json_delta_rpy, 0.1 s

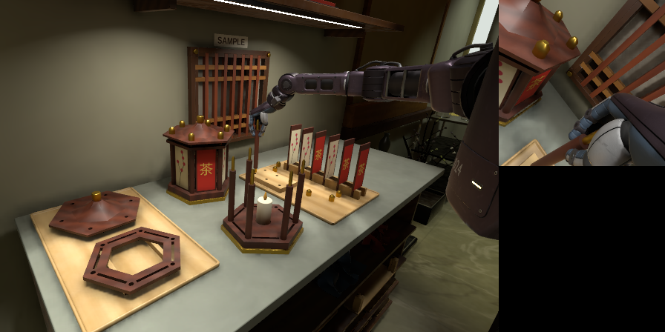R 533 -550 176, 1 0 -100, 97 -26 1, 8, tips 13 27 104, 21 48 106, 4 48 105, -8 34 52, -17 33 47. Base. Camera 293 394 446, 25 -89 -37, -96 -29 6

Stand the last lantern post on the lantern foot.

{"arm": {"position": {"x": -6.8, "y": 12.3, "z": 4.3}, "grip": 0.00, "ring": {"ring_x": 0.1, "ring_y": -0.1, "ring_z": -1.2}, "little": {"little_x": -0.5, "little_y": 0.0, "little_z": -1.4}}}
